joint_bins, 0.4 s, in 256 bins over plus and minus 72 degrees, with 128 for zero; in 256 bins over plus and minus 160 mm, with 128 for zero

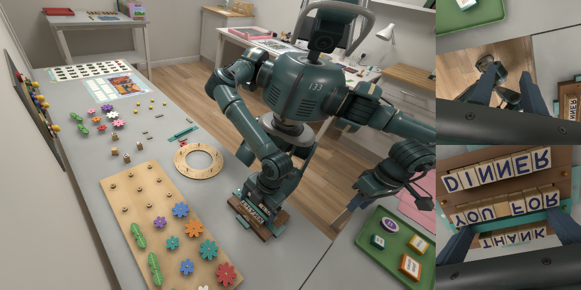R joints 98 -6 -111 67 -73 74 85, 471 88 35, 0 0 -100, 26 97 -1, 99. L joints 110 82 -100 128 97 -96 96, 332 331 128, 1 1 -100, 76 -65 0, 34. Torso joints 311. Base. Camera 864 122 598, -66 -35 -66, -57 82 13

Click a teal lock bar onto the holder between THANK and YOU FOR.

128 129 128 129 128 128 128 209 128 128 128 128 128 128 128 79 128 128 128 128
